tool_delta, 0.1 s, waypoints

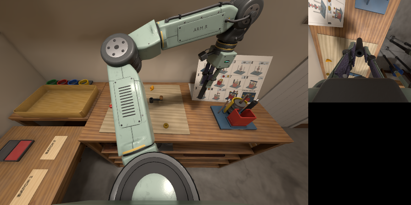R 247 295 386, -1 100 -1, 16 -1 -99, 21. Base. Head 0 49. Camera 1338, 0 75 66, 100 0 0

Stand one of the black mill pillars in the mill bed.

R531507493501501499490 B499500500
